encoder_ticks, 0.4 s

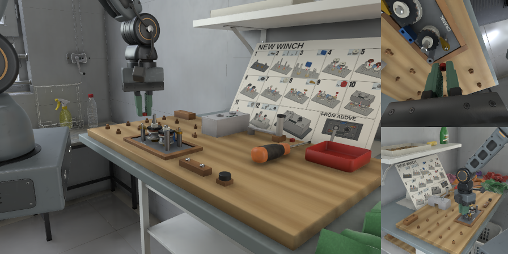R joints -20 7 133 0 39 -68, 359 107 93, 0 0 -100, -100 5 0, 10. Torso joints 449. Camera 234 -589 219, 33 92 -24, 94 -34 0
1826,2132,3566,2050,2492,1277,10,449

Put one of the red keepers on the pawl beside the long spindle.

1859,2115,3608,2053,2468,1158,0,449
